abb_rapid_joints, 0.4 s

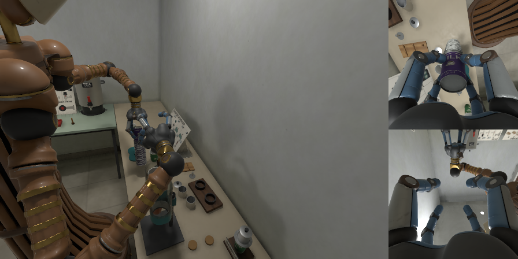R joints 89 44 -79 130 132 -70 -97, 463 -156 550, -1 100 1, -68 -1 73, 90, tips 0 -55 179, 55 0 179, 0 55 179, -55 0 179. L joints 64 86 -101 141 82 -74 108, 445 166 303, 0 -22 -98, -86 -50 11, 55, tips 0 37 179, 37 0 179, 0 -37 179, -37 0 178. Torso joints 426. Base. Camera 313 -869 948, 40 77 -50, 91 -40 10
T_ROB_R: MoveAbsJ [88.7,44.3,-78.7,129.6,131.6,-69.8,-96.7], vmax, fine, tool0;
T_ROB_R: g_MoveTo 90.1;
T_ROB_R: Set_thumb [0.0,-54.8,178.9];
T_ROB_R: Set_index [54.7,0.1,179.1];
T_ROB_R: Set_middle [-0.1,54.9,178.9];
T_ROB_R: Set_ring [-54.7,-0.3,178.8];
T_ROB_L: MoveAbsJ [63.6,86.0,-100.7,140.9,81.5,-74.2,108.2], vmax, fine, tool0;
T_ROB_L: g_MoveTo 55.0;
T_ROB_L: Set_thumb [0.0,37.3,178.6];
T_ROB_L: Set_index [37.2,-0.2,178.6];
T_ROB_L: Set_middle [-0.1,-37.3,178.7];
T_ROB_L: Set_ring [-37.3,0.2,178.3];
Set_torso [425.6];
Set_base [0.0,0.0,0.0];

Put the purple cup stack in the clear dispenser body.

T_ROB_R: MoveAbsJ [88.6,44.3,-78.7,129.5,131.6,-69.8,-96.8], vmax, fine, tool0;
T_ROB_R: Set_thumb [0.0,-54.6,178.8];
T_ROB_R: Set_index [55.0,0.1,179.0];
T_ROB_R: Set_ring [-54.5,-0.3,178.7];
T_ROB_L: MoveAbsJ [82.6,76.0,-91.4,138.3,103.3,-66.2,82.4], vmax, fine, tool0;
T_ROB_L: g_MoveTo 40.5;
T_ROB_L: Set_thumb [0.0,28.5,175.0];
T_ROB_L: Set_index [23.5,0.0,173.1];
T_ROB_L: Set_middle [0.0,-24.3,173.7];
T_ROB_L: Set_ring [-24.3,0.1,173.0];
Set_base [-0.3,0.0,0.0];
